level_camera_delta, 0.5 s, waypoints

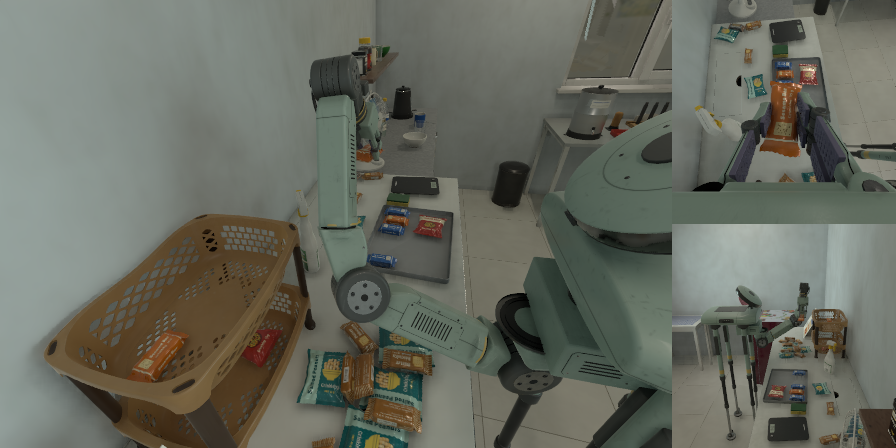R 56 272 714, 26 73 63, 93 0 -38, 32. Base. Camera 1627, -4 56 83, 100 7 0

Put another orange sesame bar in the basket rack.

R500500499500500500499 B510577500
